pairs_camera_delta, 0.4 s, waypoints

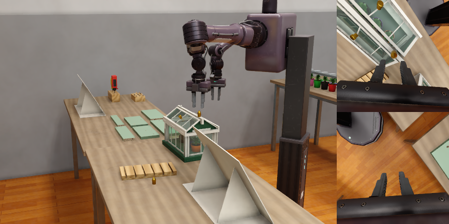R 287 -84 2346, 1 97 26, -95 -7 29, 26. L 147 -33 1906, 1 97 25, 90 10 -43, 32. Base. Camera 732, -1 -97 -26

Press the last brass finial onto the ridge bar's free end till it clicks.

R: position x=-1 y=+0 z=-1 | L: position x=-88 y=+80 z=-102 rotation rx=-0.1 ry=-11.6 rz=-3.4 grip=+14 | base forward=+0 left=+0 turn_left=+0.0
